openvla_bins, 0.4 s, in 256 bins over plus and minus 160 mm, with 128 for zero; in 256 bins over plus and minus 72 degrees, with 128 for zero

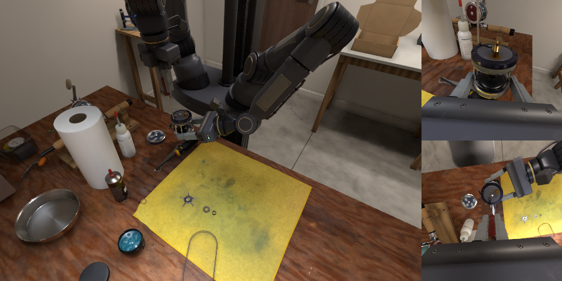R -126 -155 670, 8 74 67, 79 36 -50, 11. L -88 -39 799, -91 7 42, 27 -66 70, 69. Base. Camera 594, 0 -73 -69

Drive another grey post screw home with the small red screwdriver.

126 128 128 120 60 67 0 128 128 128 128 128 128 138 128 128 128
